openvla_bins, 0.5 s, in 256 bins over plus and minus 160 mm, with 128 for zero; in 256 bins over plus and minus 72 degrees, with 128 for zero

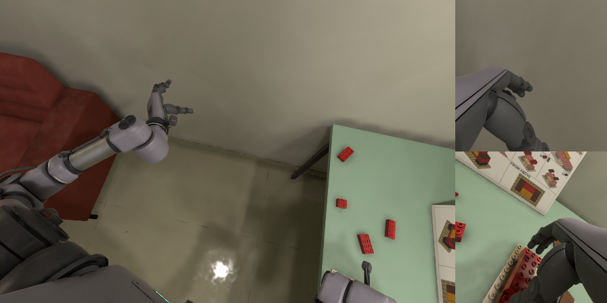R 424 439 646, 3 35 94, 92 37 -16, 75, tips 15 2 124, 25 91 126, 5 92 125, -11 40 65, -27 38 57. L -163 -178 697, 51 -41 76, 65 76 -3, 96, tips 15 12 123, 26 -106 124, 5 -106 125, -16 -106 122, -40 -102 103. Base. Camera 832, 0 -36 -93

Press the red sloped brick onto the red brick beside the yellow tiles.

175 82 134 132 136 71 194 128 129 128 128 128 128 128 128 128 128 128 128 128 128 129 128 128 128 128 128 128 255 128 128 128 128 128 128 128 128 128 128 128 128 128 128 128 128 128 128
